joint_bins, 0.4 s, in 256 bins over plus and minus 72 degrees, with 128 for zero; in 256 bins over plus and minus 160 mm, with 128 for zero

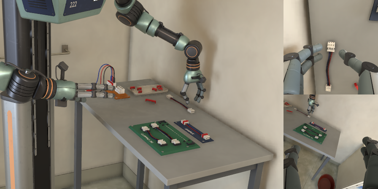R joints -59 43 132 -62 30 136, 246 -132 280, 47 83 -29, 84 -32 45, 126, tips 0 -75 146, 12 74 147, -12 74 147. L joints -14 49 78 48 -64 45, 341 571 63, 7 8 -99, -59 -80 -10, 34, tips 0 26 145, 12 -25 146, -12 -25 147. Torso joints 874. Base. Camera 859 -1186 736, -38 86 -34, 90 42 6

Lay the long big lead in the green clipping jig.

128 128 128 128 128 128 255 128 128 128 128 128 128 128 128 128 140 123 110 131 122 113 70 128 128 128 128 128 128 128 128 128 128 128 128 128
